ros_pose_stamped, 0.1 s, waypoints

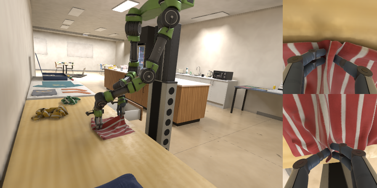R 272 2 878, 0 -1 -100, -6 -100 1, 0, tips 0 -7 141, 12 9 144, -12 9 145. L 453 -1 817, 0 2 -100, -4 -100 -2, 14, tips 0 13 139, 12 -17 143, -12 -18 143. Base. Camera 784 1032 1309, -54 -81 -21, -84 54 7
right_pose: {position: {x: 0.2716, y: 0.0023, z: 0.8780}, orientation: {x: 1.000, y: -0.028, z: 0.001, w: 0.003}}
right_gripper: {position: 0.0000}
right_thumb: {thumb_x: 0.0000, thumb_y: -0.0067, thumb_z: 0.1412}
right_index: {index_x: 0.0115, index_y: 0.0091, index_z: 0.1444}
right_middle: {middle_x: -0.0115, middle_y: 0.0094, middle_z: 0.1446}
left_pose: {position: {x: 0.4526, y: -0.0008, z: 0.8168}, orientation: {x: -1.000, y: 0.022, z: -0.001, w: 0.010}}
left_gripper: {position: 0.0136}
left_thumb: {thumb_x: 0.0000, thumb_y: 0.0133, thumb_z: 0.1393}
left_index: {index_x: 0.0115, index_y: -0.0173, index_z: 0.1430}
left_middle: {middle_x: -0.0115, middle_y: -0.0176, middle_z: 0.1429}
base: {forward: 0.0000, left: 0.0000, turn_left: 0.000}

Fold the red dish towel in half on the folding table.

right_pose: {position: {x: 0.2714, y: 0.0024, z: 0.8779}, orientation: {x: 1.000, y: -0.028, z: 0.002, w: 0.006}}
right_thumb: {thumb_x: 0.0000, thumb_y: 0.0111, thumb_z: 0.1313}
right_index: {index_x: 0.0115, index_y: -0.0061, index_z: 0.1373}
right_middle: {middle_x: -0.0115, middle_y: -0.0075, middle_z: 0.1367}
left_pose: {position: {x: 0.4526, y: -0.0009, z: 0.8168}, orientation: {x: -1.000, y: 0.022, z: -0.001, w: 0.010}}
left_gripper: {position: 0.0107}
left_thumb: {thumb_x: 0.0000, thumb_y: 0.0135, thumb_z: 0.1409}
left_index: {index_x: 0.0115, index_y: -0.0149, index_z: 0.1441}
left_middle: {middle_x: -0.0115, middle_y: -0.0152, middle_z: 0.1439}
base: {forward: -0.0006, left: -0.0002, turn_left: 0.000}
